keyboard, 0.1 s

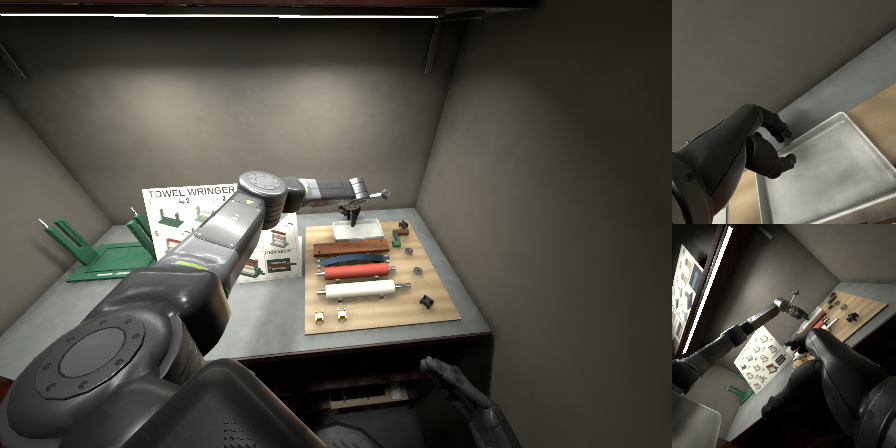R 135 408 74, -95 -6 32, 32 -3 95, 96, tips 15 -12 123, 21 106 124, 4 106 125, -13 107 122, -28 104 102. L 63 554 678, 0 100 0, 12 0 -99, 25, tips 15 -27 124, 23 -67 126, 6 -68 125, -10 -40 66, -21 -39 60. Base. Head 34 40. Camera 590, 0 65 76, 100 0 0

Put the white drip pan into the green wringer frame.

L> f2 x1
